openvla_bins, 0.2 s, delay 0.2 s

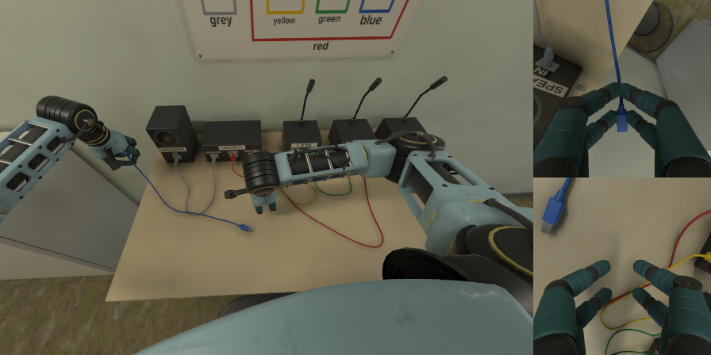R -12 56 585, -1 29 96, -24 -93 28, 24, tips 19 -20 131, 19 20 131, -19 20 131, -19 -20 131. L -435 -63 612, -12 29 95, -84 47 -26, 0, tips 18 2 130, 19 -7 131, -19 -11 130, -19 11 131. Base. Head -17 55. Camera 580, 0 -57 -82

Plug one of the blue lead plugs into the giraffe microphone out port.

109 144 119 130 142 154 56 128 128 128 128 128 128 128 128 128 128 128 128 128 128 128 128 128 128 0 128 128 128 128 128 128 128 128 128 128 128 128 128 128 128 128 128
